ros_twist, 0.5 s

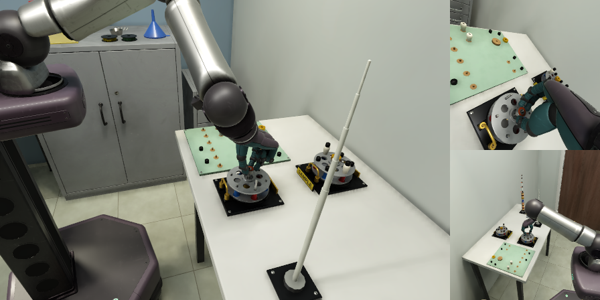R 468 -345 79, 0 0 -100, 96 29 0, 16, tips 15 31 124, 24 62 125, 6 61 125, -10 41 60, -22 41 54. Base. Camera 151 -760 486, 42 71 -57, 87 -48 4

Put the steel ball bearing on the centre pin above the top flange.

twist: {linear: {x: -0.001, y: -0.002, z: -0.011}, angular: {x: 0.00, y: 0.00, z: 0.00}}
gripper: {position: 0.001}
thumb: {thumb_x: 0.000, thumb_y: 0.000, thumb_z: 0.000}
index: {index_x: 0.000, index_y: 0.000, index_z: 0.000}
middle: {middle_x: 0.000, middle_y: 0.000, middle_z: 0.000}
ring: {ring_x: 0.000, ring_y: 0.000, ring_z: 0.000}
little: {little_x: 0.000, little_y: 0.000, little_z: 0.000}
cmd_vel: {linear: {x: 0.000, y: 0.000}, angular: {z: 0.000}}
